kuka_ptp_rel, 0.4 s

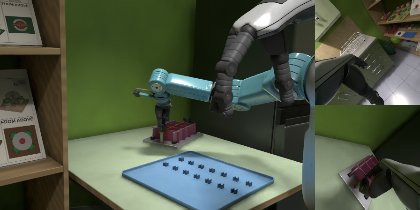R joints -35 60 68 77 30 -104 93, 133 -793 74, 0 0 -100, -79 -62 0, 11, tips 16 28 124, 17 63 125, 6 45 62. L joints 110 6 -57 90 56 -115 67, 542 5 337, -1 1 -100, -100 0 1, 96, tips 15 12 123, 21 -106 124, 4 -106 125. Torso joints 192. Base. Camera 857 269 400, -54 -82 -18, -84 55 3

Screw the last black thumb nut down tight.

R: PTP_REL {A1 0.08, A2 0.09, A3 -0.11, A4 0.00, A5 0.03, A6 -0.06, A7 0.09}
R: GRIP(9.5)
R: SET_thumb({thumb_x -1.0, thumb_y -29.9, thumb_z 10.9})
R: SET_index({index_x -2.1, index_y 28.3, index_z 13.1})
